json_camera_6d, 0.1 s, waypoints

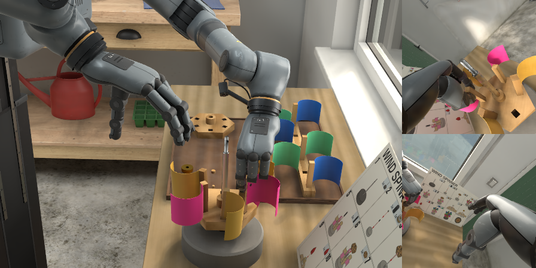R -78 -6 937, 19 90 40, 94 -4 -35, 96, tips 17 -13 122, 29 106 123, 6 107 125, -18 107 121. L 89 96 1195, -3 91 42, 20 -40 89, 0, tips 16 -35 123, 24 -56 124, 6 -45 63, -14 -43 56. Base. Camera 812, 2 -88 -47
{"right": {"position": [-0.078, -0.006, 0.937], "rotation": [0.299, -0.438, 0.848, 0.935, -0.042, -0.351], "gripper": 0.096, "thumb": [0.017, -0.013, 0.122], "index": [0.029, 0.106, 0.123], "middle": [0.006, 0.107, 0.125], "ring": [-0.018, 0.107, 0.121]}, "left": {"position": [0.089, 0.096, 1.195], "rotation": [-0.979, -0.109, 0.173, 0.202, -0.404, 0.892], "gripper": 0.000, "thumb": [0.016, -0.035, 0.123], "index": [0.024, -0.056, 0.124], "middle": [0.006, -0.045, 0.063], "ring": [-0.014, -0.043, 0.056]}, "base": [0.000, 0.000, 0.000]}

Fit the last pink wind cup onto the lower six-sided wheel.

{"right": {"position": [-0.078, -0.006, 0.938], "rotation": [0.299, -0.438, 0.848, 0.935, -0.042, -0.351], "gripper": 0.096, "thumb": [0.017, -0.013, 0.122], "index": [0.029, 0.106, 0.124], "middle": [0.006, 0.107, 0.125], "ring": [-0.018, 0.107, 0.121]}, "left": {"position": [0.089, 0.100, 1.198], "rotation": [-0.992, -0.072, 0.100, 0.121, -0.411, 0.903], "gripper": 0.000, "thumb": [0.021, -0.052, 0.117], "index": [0.022, -0.040, 0.117], "middle": [0.006, -0.044, 0.064], "ring": [-0.013, -0.043, 0.057]}, "base": [0.001, 0.000, -0.001]}
